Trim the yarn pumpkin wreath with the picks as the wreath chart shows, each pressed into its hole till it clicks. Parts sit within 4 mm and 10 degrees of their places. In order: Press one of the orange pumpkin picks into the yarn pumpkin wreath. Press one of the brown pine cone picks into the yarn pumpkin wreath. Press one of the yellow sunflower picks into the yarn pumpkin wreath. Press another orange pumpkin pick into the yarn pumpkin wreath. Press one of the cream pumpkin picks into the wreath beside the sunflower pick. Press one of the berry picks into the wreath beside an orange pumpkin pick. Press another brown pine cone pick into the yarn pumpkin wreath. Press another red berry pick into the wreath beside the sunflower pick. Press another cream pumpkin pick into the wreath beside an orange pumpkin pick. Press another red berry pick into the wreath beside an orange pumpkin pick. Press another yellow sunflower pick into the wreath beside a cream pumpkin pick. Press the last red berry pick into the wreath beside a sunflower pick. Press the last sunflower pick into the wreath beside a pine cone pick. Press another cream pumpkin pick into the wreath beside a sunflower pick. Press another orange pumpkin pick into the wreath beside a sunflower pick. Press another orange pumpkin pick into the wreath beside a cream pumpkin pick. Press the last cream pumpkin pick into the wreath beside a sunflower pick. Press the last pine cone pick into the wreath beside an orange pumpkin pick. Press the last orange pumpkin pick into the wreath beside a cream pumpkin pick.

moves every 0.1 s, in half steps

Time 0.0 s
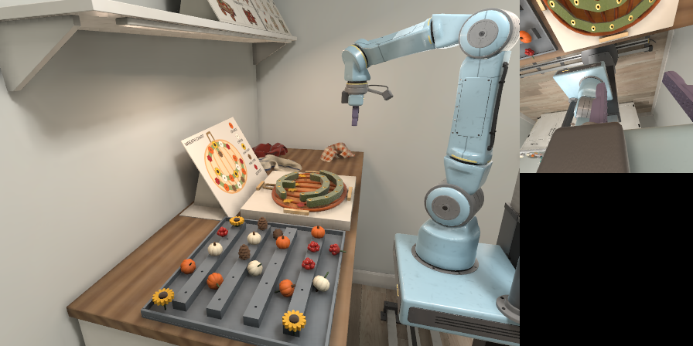C520 R572555500500600500531500595072e626494440

hold
B500505500
B500518500
B500533500
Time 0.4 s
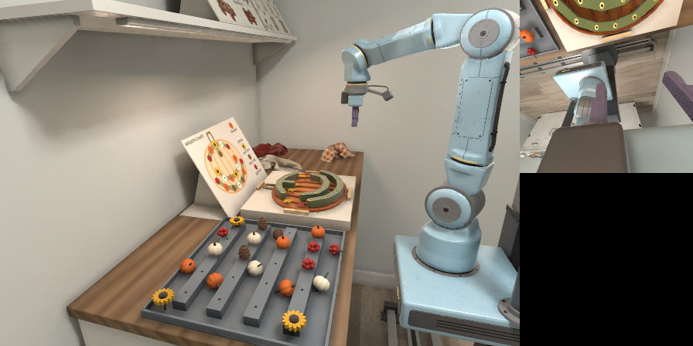C520 R570555496500600500531500595072e625494437

B500544500
B500548500
B500543500
B500530500
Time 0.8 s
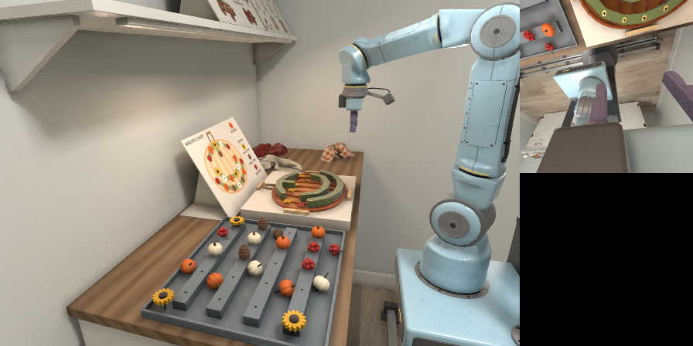C520 R564555477500600501531500595072e619494419

B500514500
hold
hold
hold
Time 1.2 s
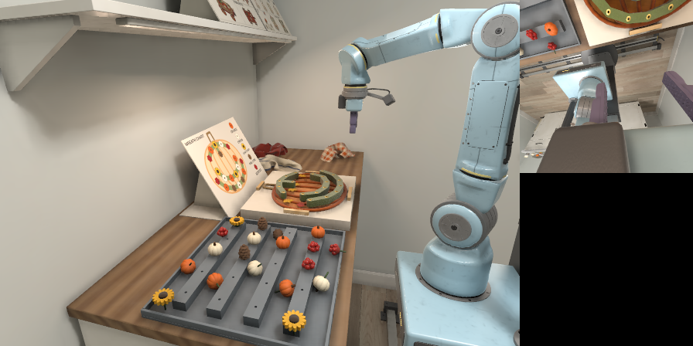C520 R563555475500600500531500595072e618494415

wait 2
R500502500
R500514500e500514500
R500532500e500532500
R500544500e500542500
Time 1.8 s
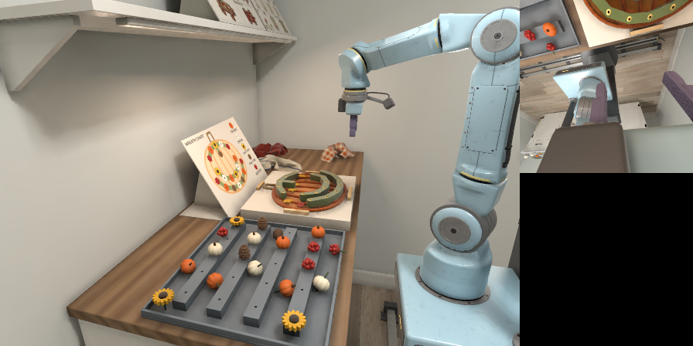C520 R563557475500600500531500595072e618497415

R500548500e500542500
R500550500e498542501
R500544500e500542500
R500530500e502542499
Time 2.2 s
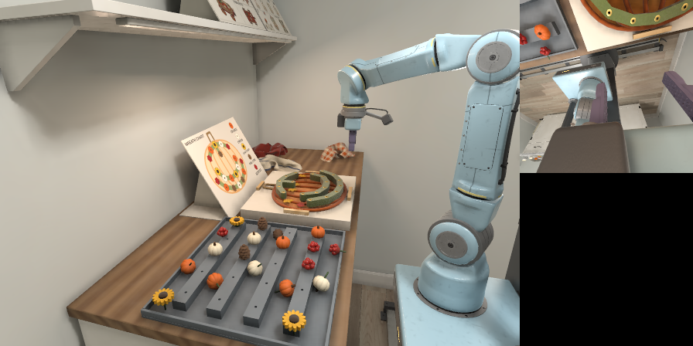C520 R563569475500600500531500595072e618506415

R500512500e502526499
hold
hold
hold
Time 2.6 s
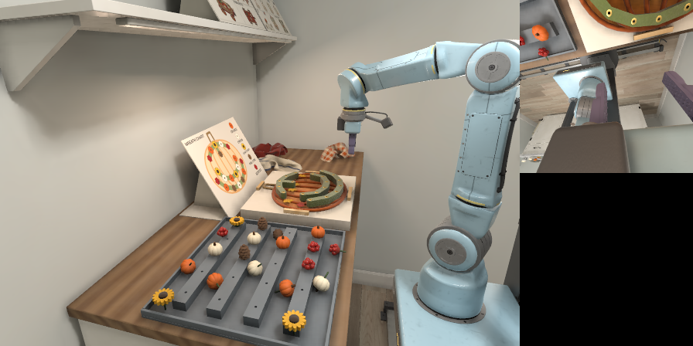C520 R563571475500600500531500595072e618510415

hold
R491492482502480504471
R482488462501460506500
R471498445502448508500
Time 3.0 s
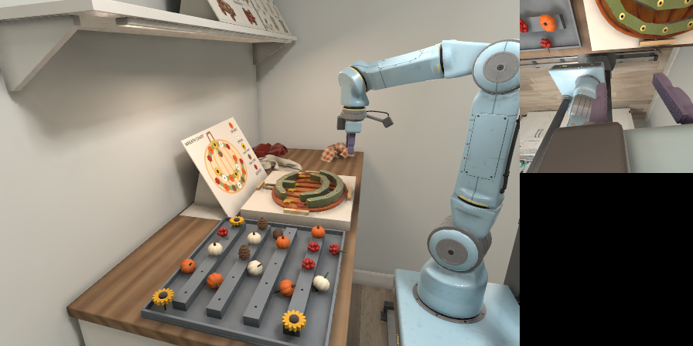C520 R561569471497600501517500599060e620510413

R460516435500442509500
R453532425498438510500
R447544423499436512500
R446556426496438511500
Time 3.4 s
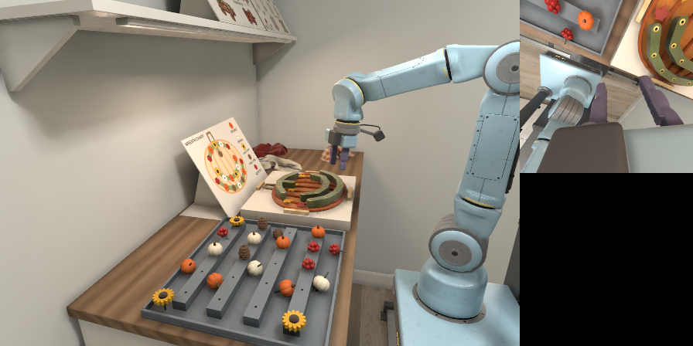C520 R550577454490599497465499594043e623510412

R448564430495440509500
R451576440495444509500
R459580447495448509500
R468578462495458507500
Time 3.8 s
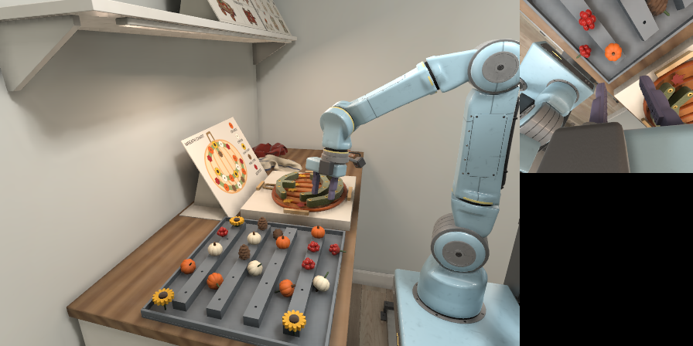C520 R541591442487599489433499574043e616510416

R479576475495466504500
R489566487497478504500
R496554495497488504500
R499530498
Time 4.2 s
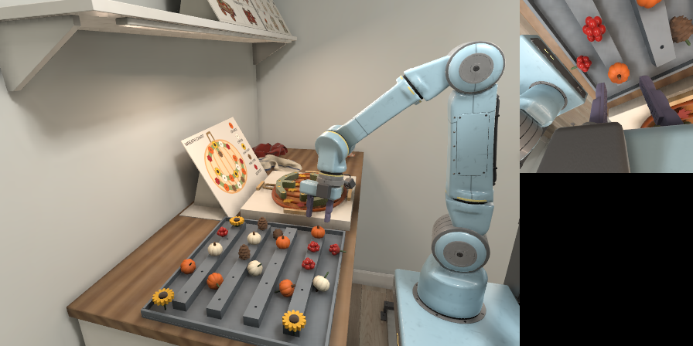C520 R538606438487598484420499560043e607510421

R500510500
R500500500500500500500
hold
R501504502
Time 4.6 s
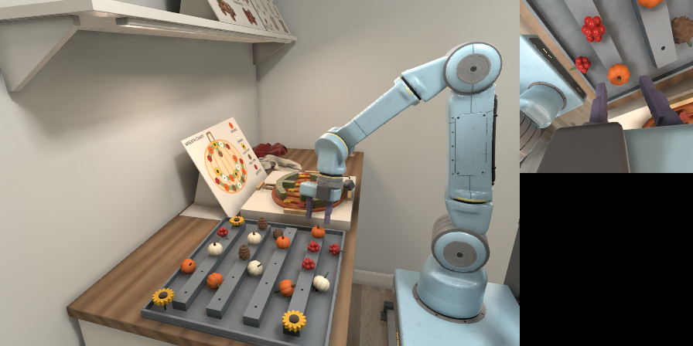C520 R538607438487598484420499560043e606510421

R500522500
R500540500
R500544500
R500540500
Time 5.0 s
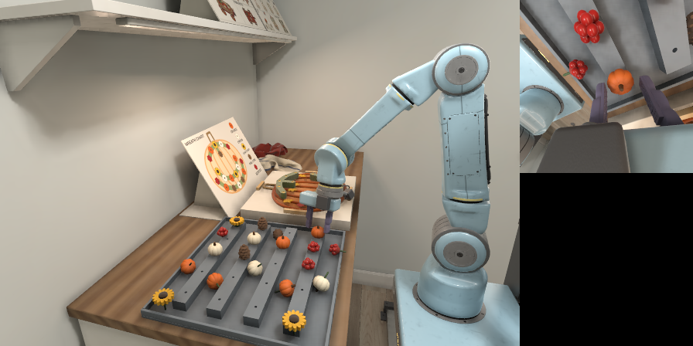C520 R538615438487598484420499560043e602511423

R498528501
R498514501
hold
hold
hold
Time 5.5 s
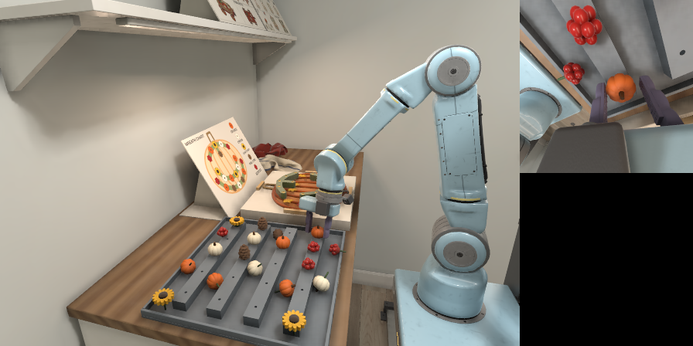C520 R538618438487598484420499560043e599511425

R498500501500500500460
R498500501500500500460
R501500502499500498460
hold
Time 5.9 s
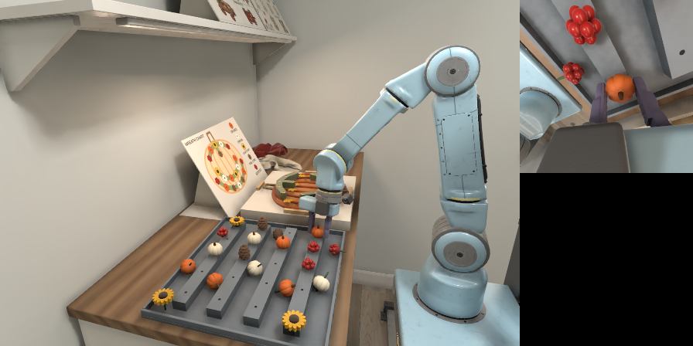C520 R538618438488598483420500560035e599511425

R500500500500500500500
hold
hold
hold
R500474500
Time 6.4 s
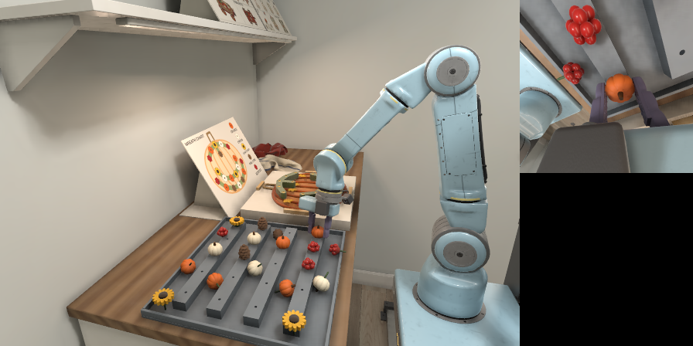C520 R538618438488598484420500560034e599511425

R501448506
R506436526500504500500
R512436552499510498500
R520446582499512498500
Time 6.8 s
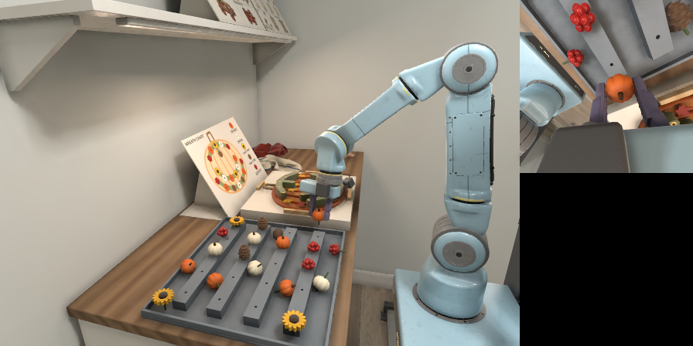C520 R538607442487598484421500562034e606510422

R526460603500512500500
R529472615500514500500
R531478618500514500500
R528486617502514499500
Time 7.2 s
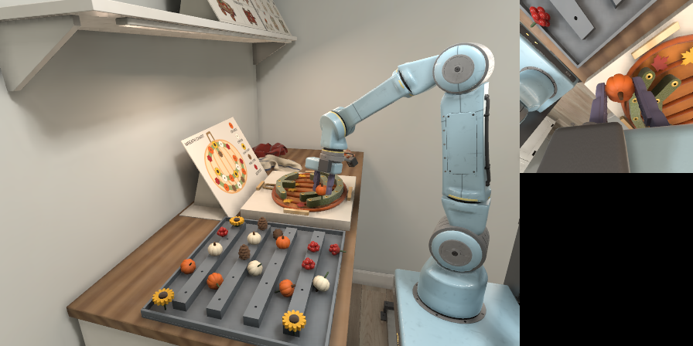C520 R544598465486598485428500569034e605511427

R528492613502514499500
R527498607500512500500
R524504595500510500500
R519508580502510499500
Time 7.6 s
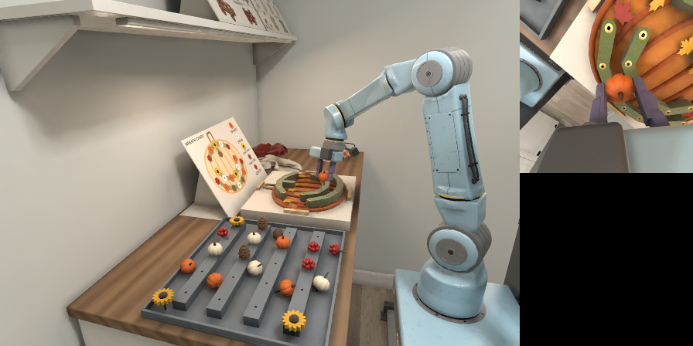C520 R550597492484598487436500577034e599513437

R515512564502510499500
R511522546500508500500
R506526526500504500500
R503518510
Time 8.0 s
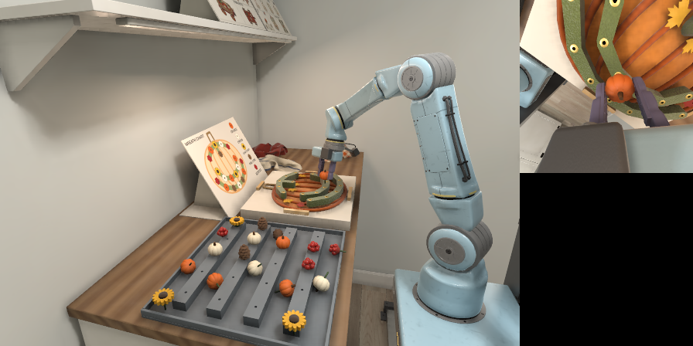C520 R553600502484598487440500580034e595515444

R501506502
hold
hold
R499504498
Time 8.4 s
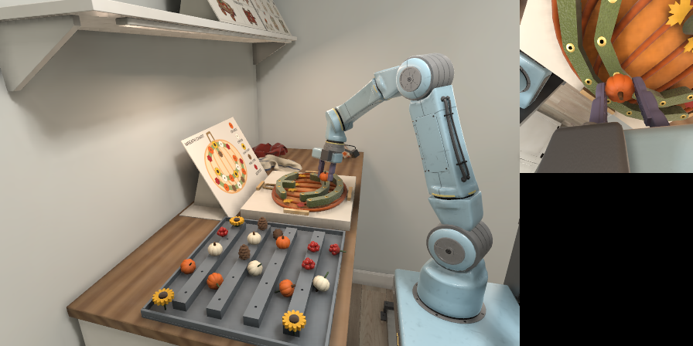C520 R553602503484598488440500580034e595516444

R499508498
R499508498
R500508500
R500512500
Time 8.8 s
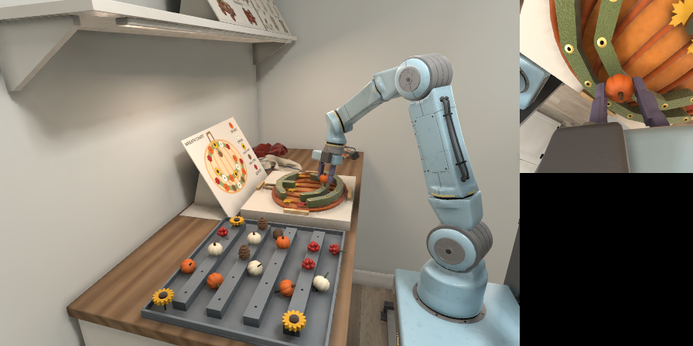C520 R553604503484598488440500580034e595516445

R500512500
R500508500500502500500
hold
hold
hold
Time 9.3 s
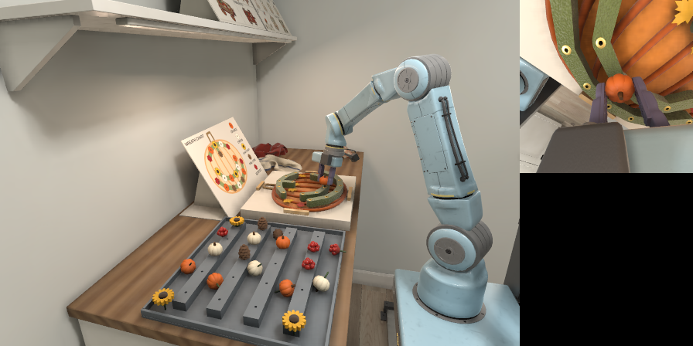C520 R553605503484598488441500581034e594516446

R500512500
R500522500
R500524500500502500500
R500520500
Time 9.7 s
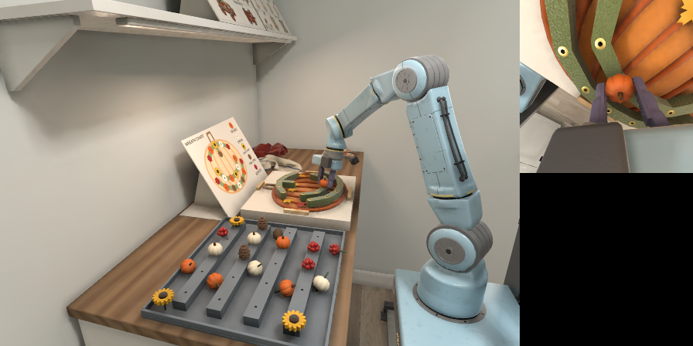C520 R553608503483598489441499581034e594516446

hold
hold
R500506500
R500494500
R500492500
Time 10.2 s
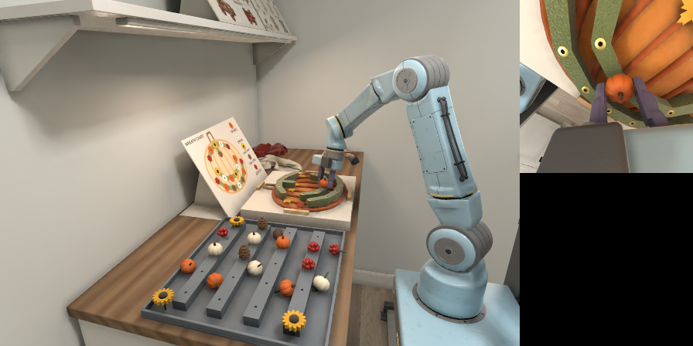C520 R553608503483598488441500581034e594517446

R500492500
hold
hold
hold
R500498500501500502510
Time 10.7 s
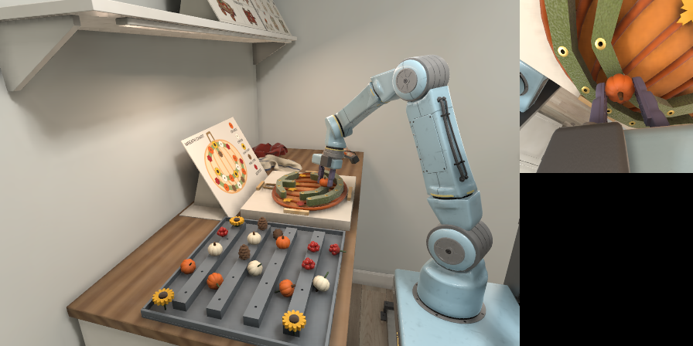C520 R553607503484598488441501581034e594516446

R500498500501500502508
hold
hold
R500498500
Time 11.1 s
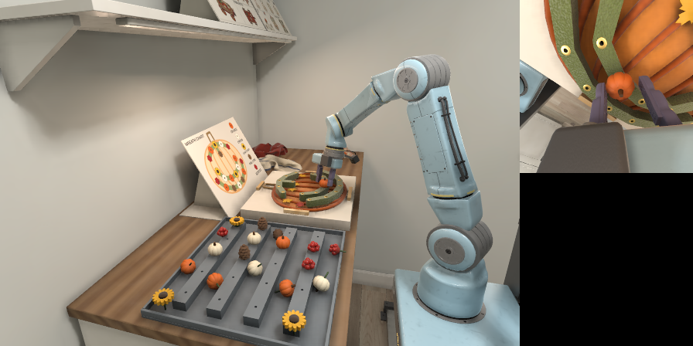C520 R553607503483598488441500581042e594516446

R499476498
R494456492499498498500
R473456471499492498500
R446468448500486500500
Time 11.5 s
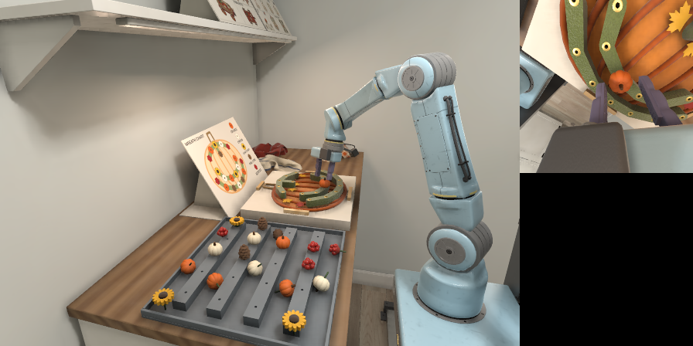C520 R550600500484598487439501580042e596515442

R427480431501484502500
R416488423500482500500
R412496420500482500500
R412502420500484500500
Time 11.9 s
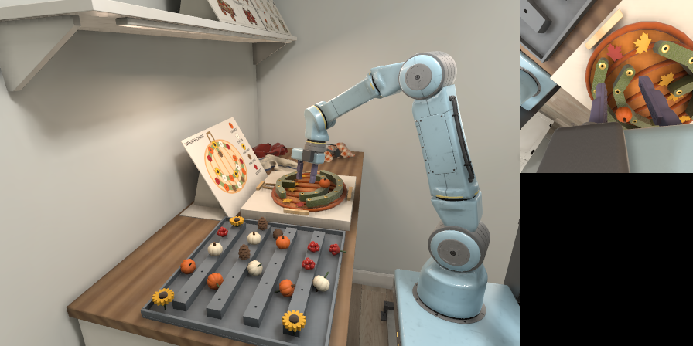C520 R533597483486598486429500571042e593514437

R413506418500484500500
R411508419499484503500
R415512421499484503500
R419518426500484500500
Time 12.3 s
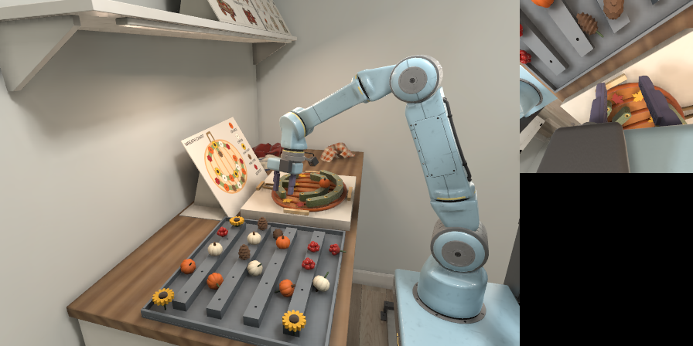C520 R514598465487598484421500562042e585516435

R430522434500486500500
R444524449501488502500
R459528462501490502500
R472532474498492501500
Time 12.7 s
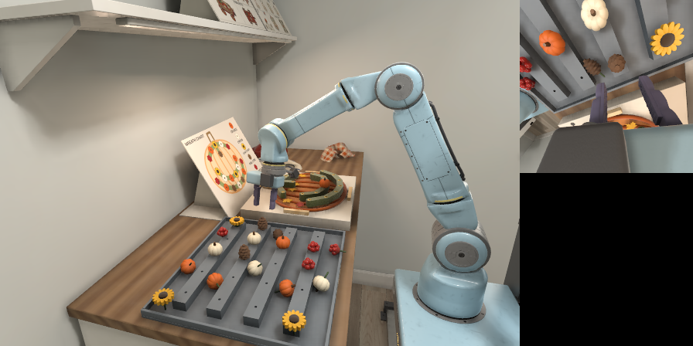C520 R502603454488598483416499554042e576519435

R487520486498494501500
R496506497
hold
hold
hold
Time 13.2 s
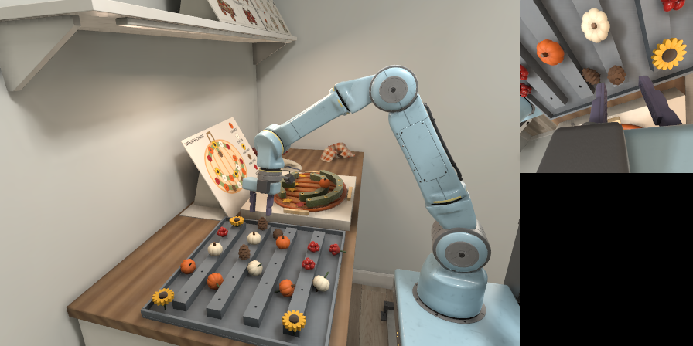C520 R499606451489598482414499551042e574521436

hold
R501500502
hold
hold
hold
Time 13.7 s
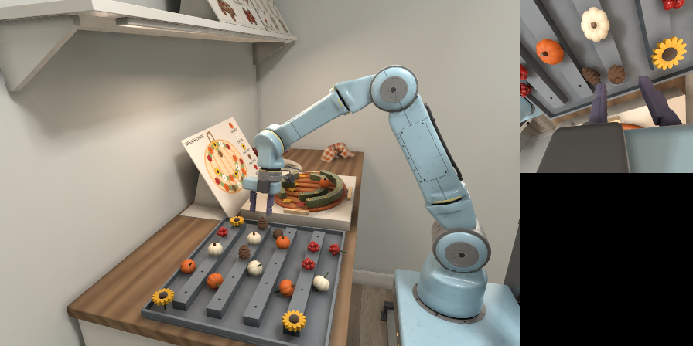C520 R500606451489598482414499551042e574520436

R500522500500500500494
R501544497
R499550498
R499542498
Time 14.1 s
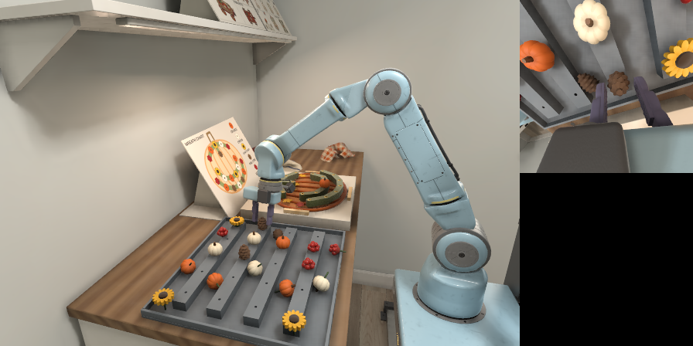C520 R499615451489598482414500551036e571522437

R498526501
R498514501
hold
hold
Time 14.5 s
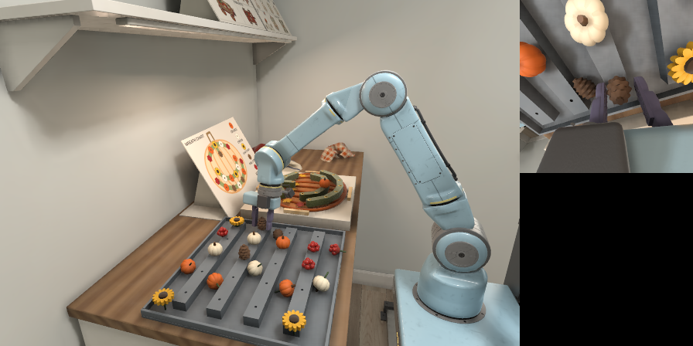C520 R499618451489598482414500551036e569523438

hold
R500500500500500500464
hold
hold
hold
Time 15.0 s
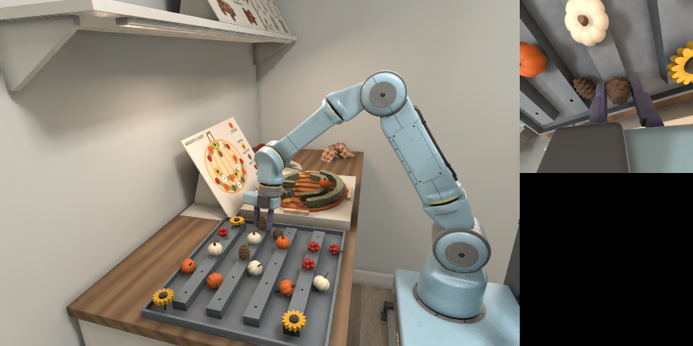C520 R499618451489598482414500551030e569523438

hold
R500472500
R503444505500502500500
R513434531500508500500
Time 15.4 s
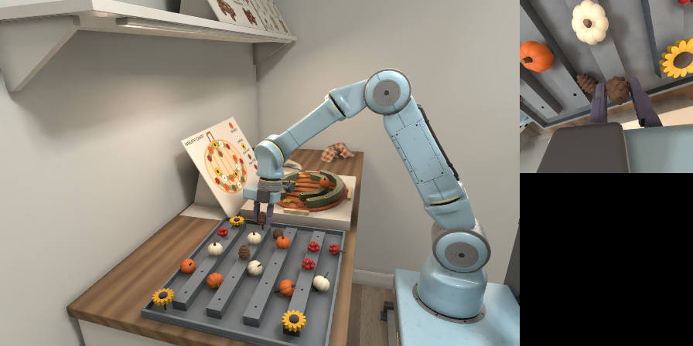C520 R499614451489598482414499552029e572522437

R525438561500514500500
R537448591500516500500
R544462605500518500500
R548474617500518500500
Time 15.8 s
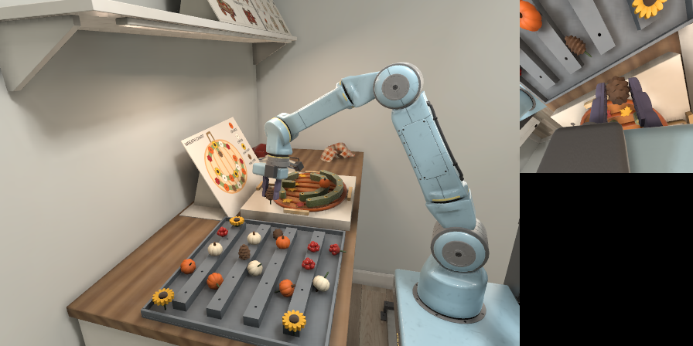C520 R507600470486598484421499562029e579519440

R551480618500518500500
R551486618500518500500
R549492619500516500500
R544498610500516500500
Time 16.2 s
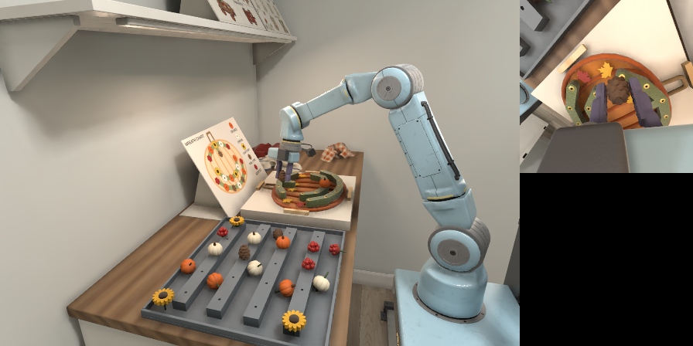C520 R517597496484598486430499571029e581521449

R543504602500516500500
R536508583500514500500
R527512565500512500500
R518522547502510499500
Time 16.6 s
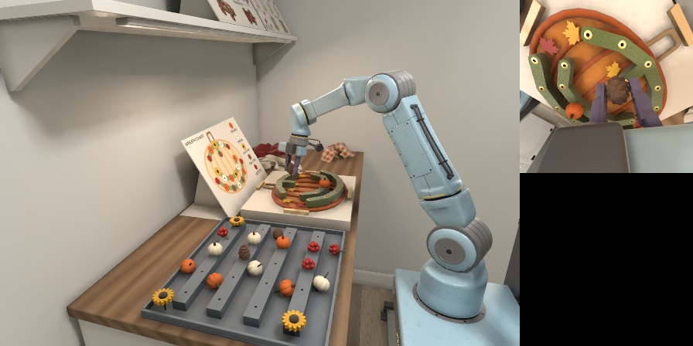C520 R525598515483598487438499579029e581525459

R512528530500508500500
R504518513500504500500
hold
hold
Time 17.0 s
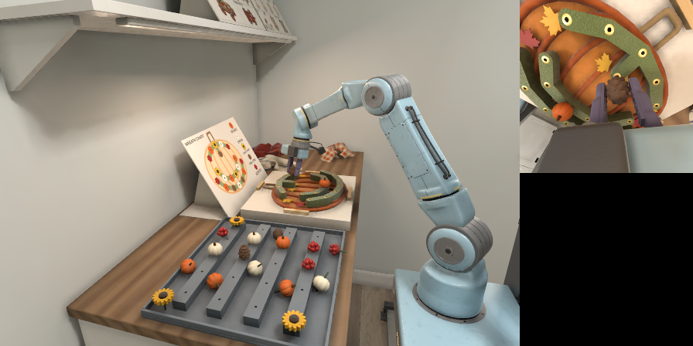C520 R527602519482598488441499581029e580527462

hold
R498504501
R496506502
R496508502
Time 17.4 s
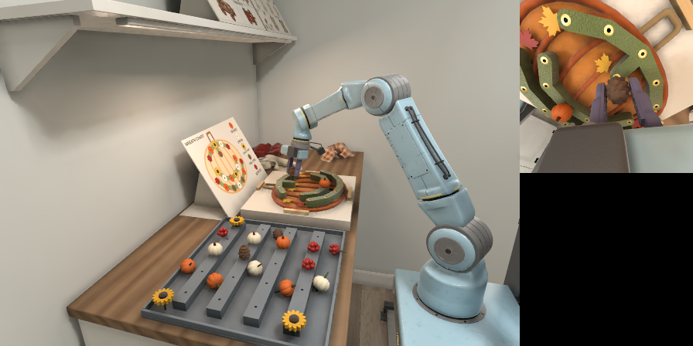C520 R526603519482598488441499581029e580527462

R500508500
R500512500
R500512500
R500508500
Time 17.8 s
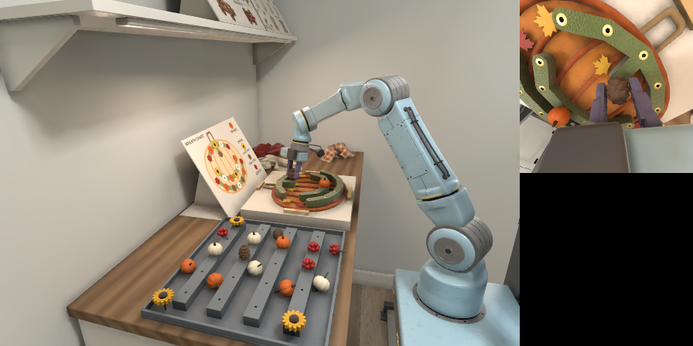C520 R526605519482598488441499581029e579528462

hold
hold
hold
R500512500
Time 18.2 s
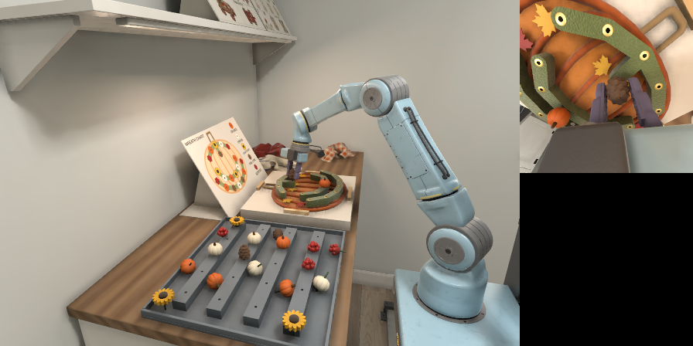C520 R526606519482598488441499581029e579528463

R500524500
R500524500
R500520500
R500520500
